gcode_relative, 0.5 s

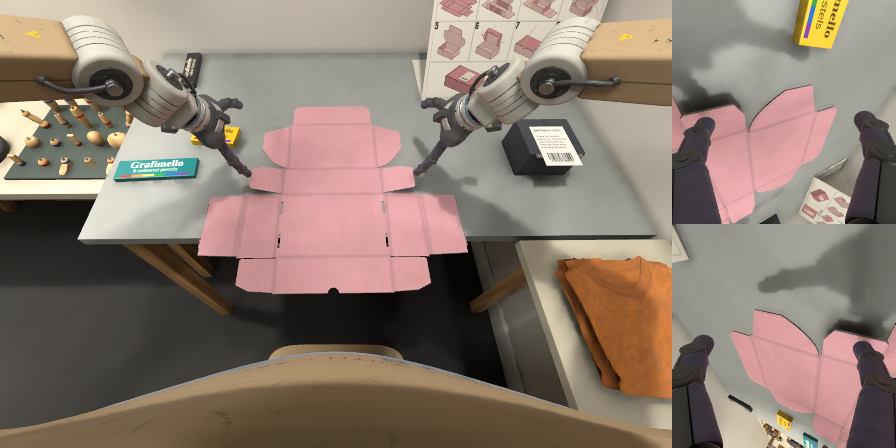R 579 -188 85, 48 26 -84, -88 12 -47, 126, tips 0 -75 146, 0 75 147. L 572 203 89, 50 -22 -84, 87 13 48, 126, tips 0 75 146, 0 -75 147. Base. Head 0 60. Camera 89 0 562, 50 0 -87, 0 -100 0

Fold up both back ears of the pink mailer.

T1 G91 G1 X0.6 Y-7.0 Z-37.3 A15.5 B1.3 C0.7 S126.1
T1 M100 (index) 0.0 -1.1 0.1
T2 G91 G1 X0.3 Y23.6 Z-36.8 A-15.7 B1.3 C-0.8 S126.1
T2 M100 (index) 0.0 1.3 0.1
